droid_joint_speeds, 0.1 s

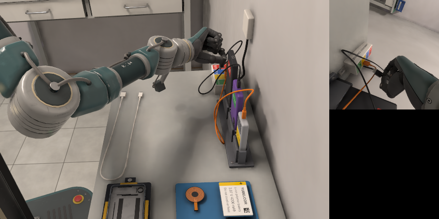R joints 28 46 -52 94 -24 -17 1, 651 -177 119, 90 -29 -33, 32 95 4, 0, tips 17 38 107, 19 51 108, 6 45 63, -11 43 56, -22 42 51. Torso joints 836. Base. Camera 253 -896 597, 22 75 -63, 94 -33 -6

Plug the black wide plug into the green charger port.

[-0.38, -0.33, 0.43, -0.21, -0.58, 0.12, 0.01, 1.00, 0.000, 0.000, 0.000, 0.000, 0.000, 0.000, 0.000, 0.000, 0.000, 0.000, 0.000, 0.000, 0.000, 0.000, 0.000, 0.001, 0.000, 0.000, 0.00]
